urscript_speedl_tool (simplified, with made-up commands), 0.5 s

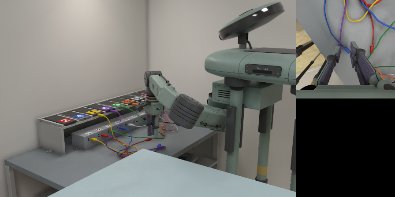R 18 493 1386, 0 100 0, -48 0 88, 25. Base. Camera 570, 0 23 97, 100 2 0

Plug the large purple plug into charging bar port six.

speedl(in_tool([-0.018, -0.043, 0.049, 0.00, 0.01, 0.40]), a=5)
rq_move(202)
set_base([0.000, 0.000, 0.000])
